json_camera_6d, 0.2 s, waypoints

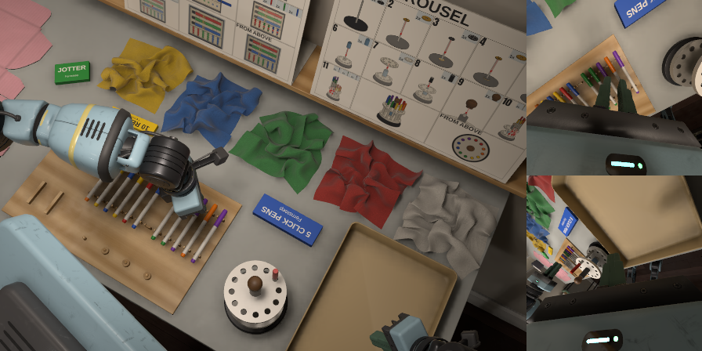R 201 284 962, -39 5 92, 44 89 14, 0. L -130 54 1116, 17 37 92, 25 88 -40, 14. Base. Camera 1163, 0 -42 -91
{"right": {"position": [0.201, 0.284, 0.962], "rotation": [0.812, -0.455, 0.366, 0.436, 0.889, 0.140], "gripper": 0.000}, "left": {"position": [-0.130, 0.054, 1.116], "rotation": [0.953, -0.299, -0.054, 0.254, 0.882, -0.398], "gripper": 0.014}, "base": [0.000, 0.000, 0.000]}

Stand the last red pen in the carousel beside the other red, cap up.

{"right": {"position": [0.201, 0.284, 0.962], "rotation": [0.812, -0.455, 0.366, 0.436, 0.889, 0.140], "gripper": 0.000}, "left": {"position": [-0.156, 0.034, 1.140], "rotation": [0.905, -0.391, 0.168, 0.426, 0.826, -0.369], "gripper": 0.014}, "base": [0.000, 0.000, 0.000]}
